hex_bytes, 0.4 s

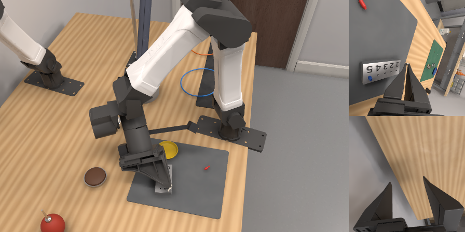R -526 592 486, 2 100 -2, 94 -3 -34, 75. L -20 669 393, 23 72 -66, -6 -66 -74, 5. Camera 719, -1 74 67, 100 1 0

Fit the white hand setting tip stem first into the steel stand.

8008008008008008000007777F27B18908AEBA8FFF
